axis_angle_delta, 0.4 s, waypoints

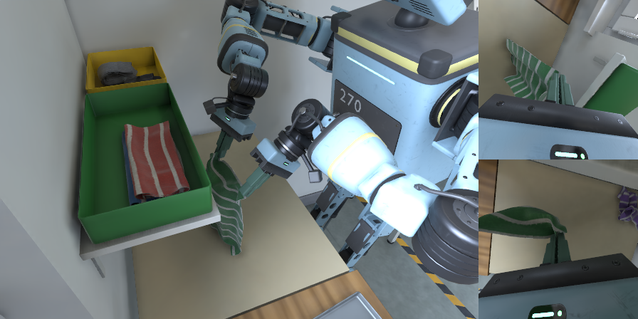R 489 -60 1061, 37 0 -93, 39 -91 15, 2. L 484 113 1082, 69 0 -73, 72 18 68, 2. Base. Camera 669 521 1553, -29 -71 -65, -93 36 1

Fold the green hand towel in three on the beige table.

right position: -2.9 0.3 -3.6; rotation: -0.16 0.99 -0.03 1.3; gripper: 0.0
left position: -3.0 0.4 -3.0; rotation: 0.01 1.00 0.00 4.3; gripper: 0.0
base: 0.0 0.0 0.0
